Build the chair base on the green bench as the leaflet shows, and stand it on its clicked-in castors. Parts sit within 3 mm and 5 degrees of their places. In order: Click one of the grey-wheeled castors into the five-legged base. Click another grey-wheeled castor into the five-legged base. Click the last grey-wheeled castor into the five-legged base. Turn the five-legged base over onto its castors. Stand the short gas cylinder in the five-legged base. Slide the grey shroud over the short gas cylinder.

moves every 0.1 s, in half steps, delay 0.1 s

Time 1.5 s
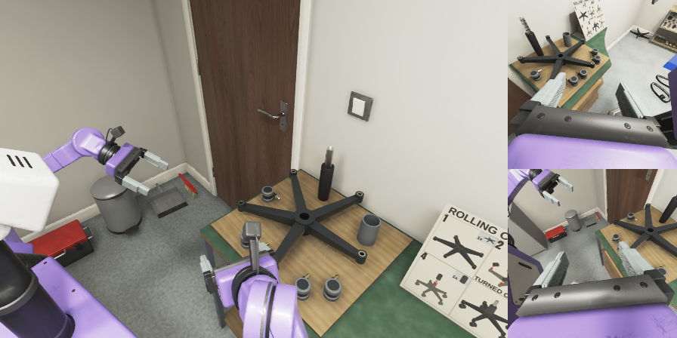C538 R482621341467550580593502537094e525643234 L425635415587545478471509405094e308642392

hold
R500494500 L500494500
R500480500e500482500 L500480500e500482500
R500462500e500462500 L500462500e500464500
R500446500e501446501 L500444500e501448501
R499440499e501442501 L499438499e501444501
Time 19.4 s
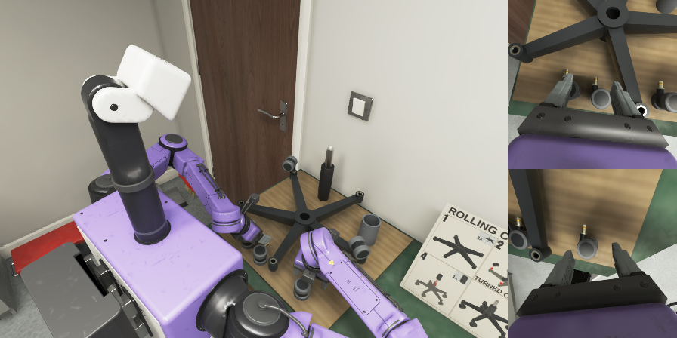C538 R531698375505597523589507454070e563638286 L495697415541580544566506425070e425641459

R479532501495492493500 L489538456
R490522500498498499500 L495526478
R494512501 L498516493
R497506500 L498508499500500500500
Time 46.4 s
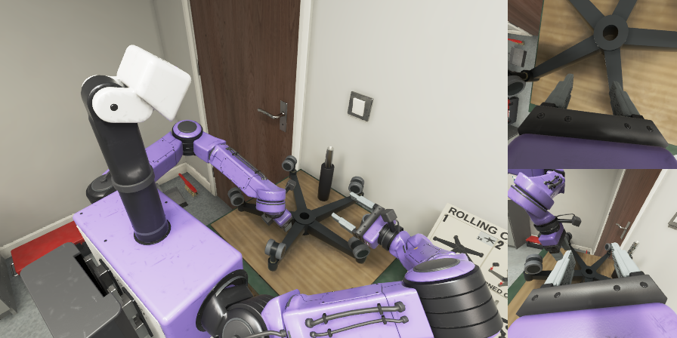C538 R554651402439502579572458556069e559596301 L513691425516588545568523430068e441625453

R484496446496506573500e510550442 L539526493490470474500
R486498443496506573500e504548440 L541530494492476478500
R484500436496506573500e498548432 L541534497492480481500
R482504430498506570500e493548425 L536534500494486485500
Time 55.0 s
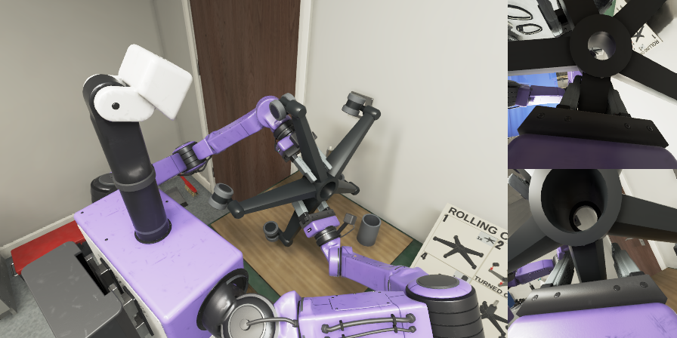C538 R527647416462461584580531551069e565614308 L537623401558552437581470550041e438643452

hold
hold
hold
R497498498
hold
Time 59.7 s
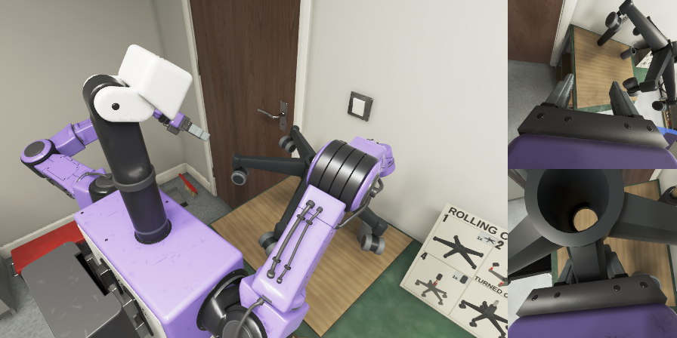C538 R545658424457583535570505572041e528573341 L447641480576564509540465415068e340624428

R515590520498490483500e503544558 L411536565565524480500
R506620518 L411536565554520484500
R504630514 L419534558540514488500
R501636508 L435528543525510494500
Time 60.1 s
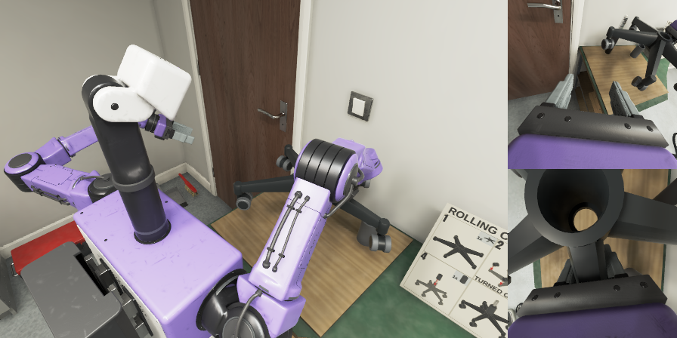C538 R548675427467590528565500576041e525579352 L433646491585550518525492404068e335627416

R501634506 L452520528
R499620502 L470512515
R500598497
R499568494 L492500501
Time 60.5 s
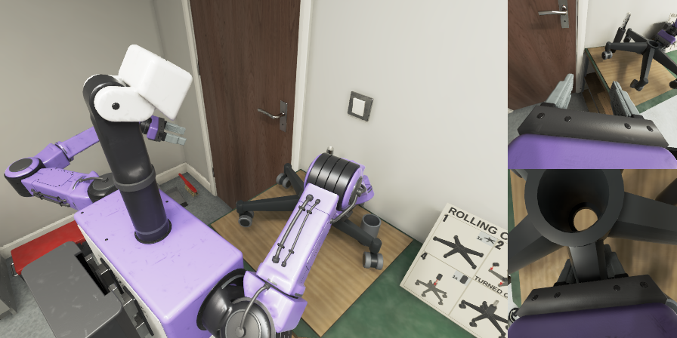C538 R548698429467590528565500576041e531592359 L425650497586547519522500402068e334630414

R499542494
R498520496 L495498496501500498500
R498504496
R500496497
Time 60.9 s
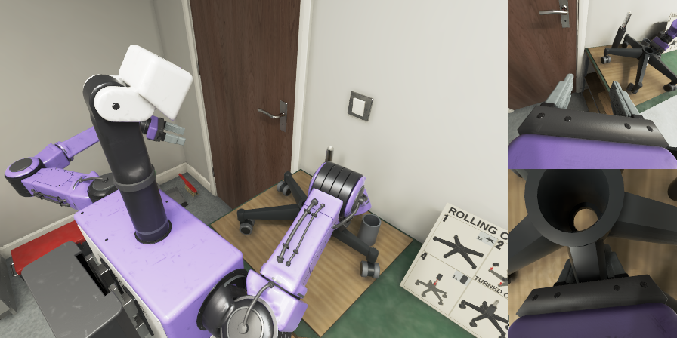C538 R548707429467590529565500576041e534599361 L425650497586547519522500402068e334630414

hold
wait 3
L501498498
L504498498
hold
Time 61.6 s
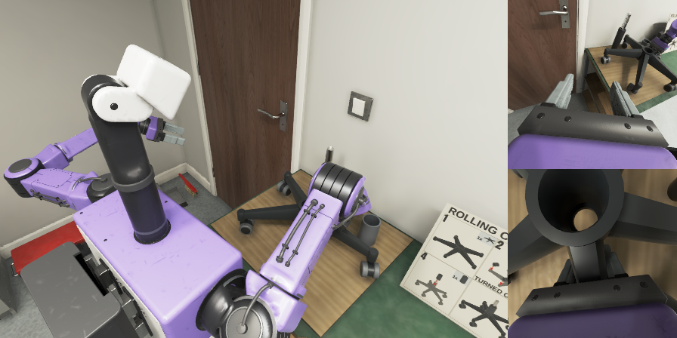C538 R548707429467590529565500576041e534599361 L425650497586547519522500402068e334630414

hold
hold
R498504499503500505527 L502498497500500500507
L504498498
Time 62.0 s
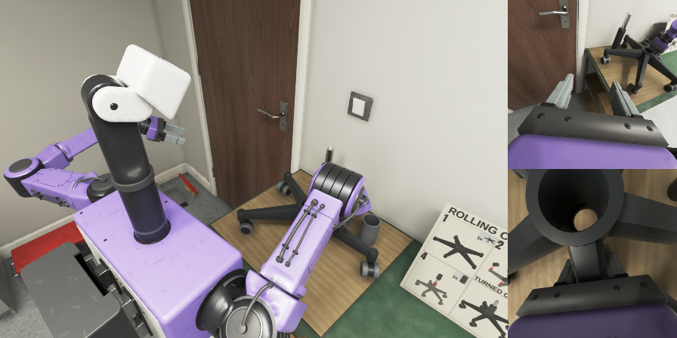C538 R548707429466590529565500576043e534599361 L425650497586547519522500402068e334630414

R500502497 L507500498
R501498496 L513502500
R507486491 L531504496
R514468486502502501500 L553506491
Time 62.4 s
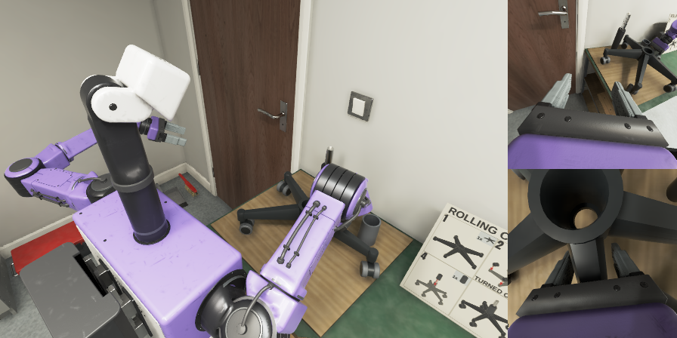C538 R548706428465589530565500576068e535600361 L426651496586547519522500402075e334630415

R527446478504512501500 L591512485
R537430473506522502500 L624520481e526486561
R545428472510534503500 L653524478501498498500
R549434473515544504500e507440442 L662528475
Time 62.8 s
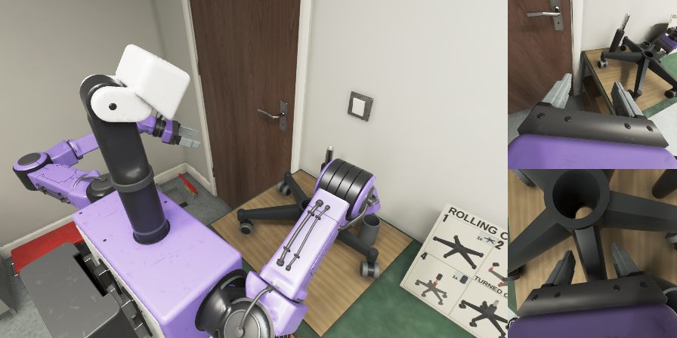C538 R553697425467588535571498570068e536593356 L442653494586547519522500402075e337630421

R549448473516550505500e510450436 L665530475501498496500
R551456474518554504500 L662532475501498496500
R551464474518556504500 L662534475501498496500
R554468474518556504500 L662536475501496496500
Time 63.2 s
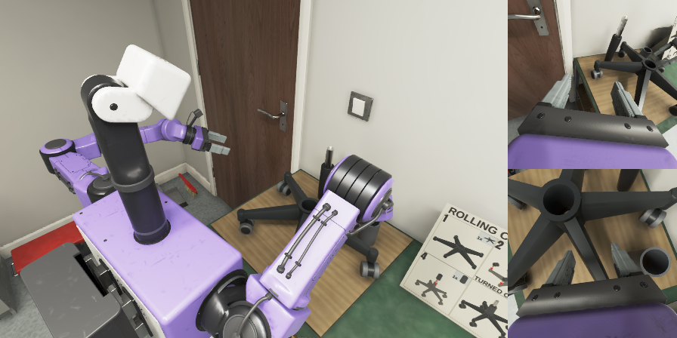C538 R561689420478583552588494547068e538584346 L469658490587546520523500403075e346628436

R556472471518556504500 L662538475
R559474470518556504500e521490448 L661542477501496496500e622528584
R559476470519558505500e543500409 L661544477502498494500e631538573
R559480473519558505500e561522390 L660546478e638550561
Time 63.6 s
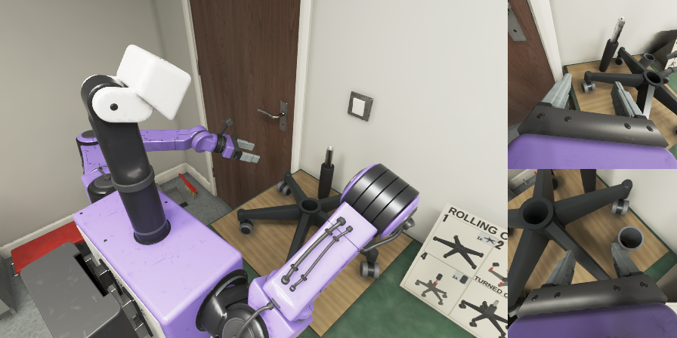C538 R571684416495576565599493515068e542580334 L496665486587544521524500403075e364630453

R557490479519556505500 L659548480502496494500
R556506483516554505500e605622348 L659550480
R552520495515550504500 L657552481
R551524507513548503500 L654554486501496498500
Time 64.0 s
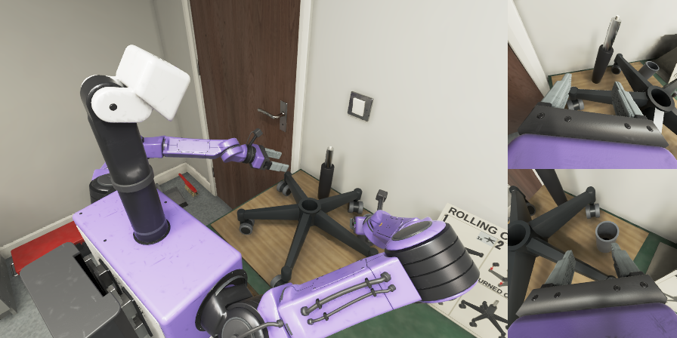C538 R579683413515569570598497483068e555589313 L522674482588542522525500403075e388639461

R544528519513540500500 L637550491
R530530526510530500500 L613546495
R517528526507518501500 L582534499501498498500
R507522523 L554524502
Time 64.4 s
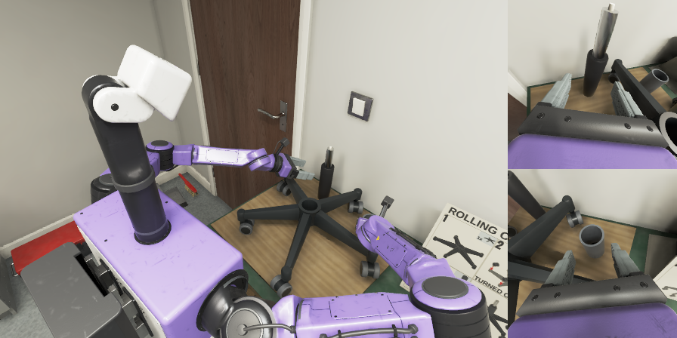C538 R586688416530565570592499462068e564609304 L545682480588541523526500403075e412646461

R503514515 L532512505
R500508510 L516506505
R499504504
L502500501
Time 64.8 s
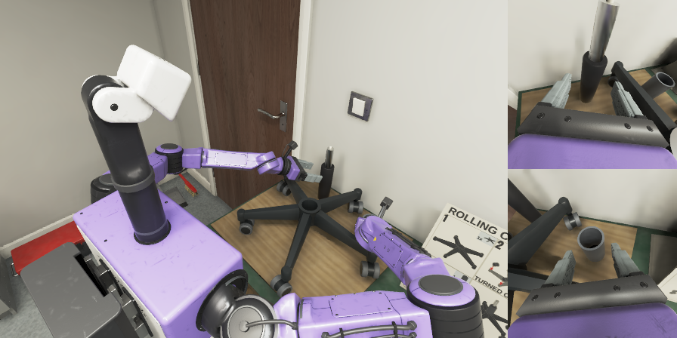C538 R587691418531565570591500459068e565613307 L551684481588541524526500403075e420648459

hold
R500500500
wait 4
R502500501 L499502502
hold
hold
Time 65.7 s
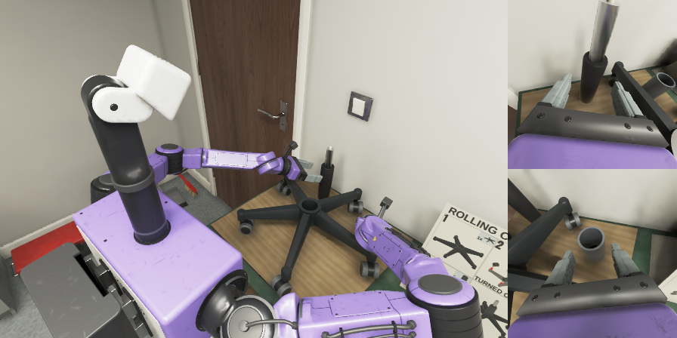C538 R587691418531564570591500459068e565613307 L551684481588541524526500404075e420649459

hold
R500500500
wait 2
R507518521500500500520 L523510506
R516536541 L550522511
R522550556 L569532516
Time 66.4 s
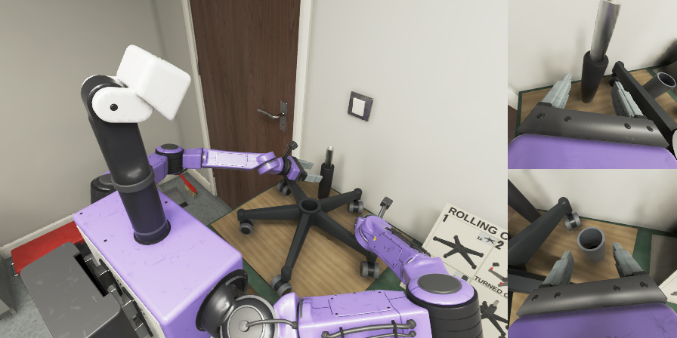C538 R587691419531564570591500459088e565613308 L551685481588541524526500404075e421649458

R527554557500502500500 L572534519
R520544546 L557528515
R512530533 L540516511
R505516519 L522506507
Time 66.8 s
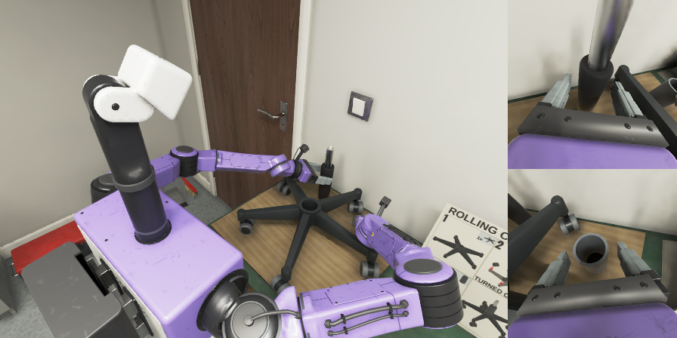C538 R592700428531565569591500459088e565619319 L563691484588541524526500403075e434648453

R503508510 L512502504
R502504504 L508500503
hold
R502500501
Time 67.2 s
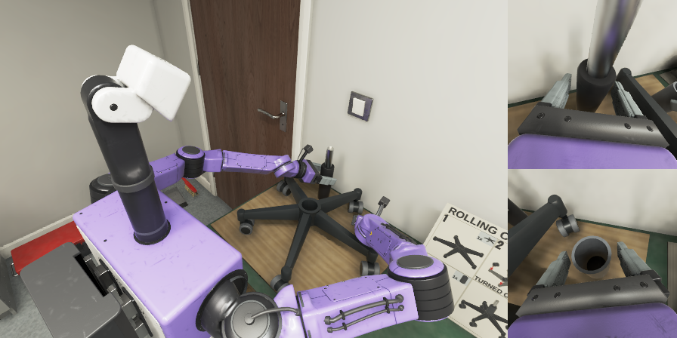C538 R592702431532564570591500459088e565621322 L566691485588541524526500404075e439647451

hold
hold
R500500500500500500460 L500500500500500500460
R500500500500500500460 L500500500500500500460
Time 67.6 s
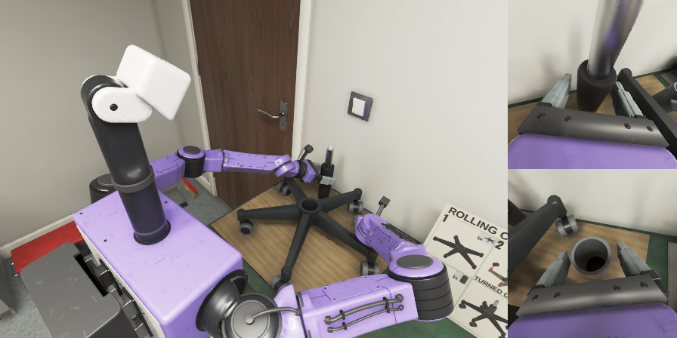C538 R592702431532564570591500459088e565621323 L566691485588541524526500404075e439647451

R500500500500500500460 L500500500500500500460
R500500500500500500490 L498500499500500500490
R500500500500500500490 L500500497500500500490
R500500500500500500490 L498500499500500500490
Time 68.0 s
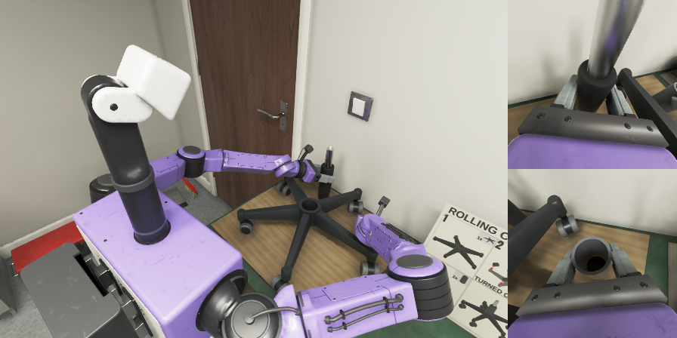C538 R592702431532564570591500459063e565621323 L566691485588541524526500404052e439647451

L500494500
L500474500
L500446497
L498400496
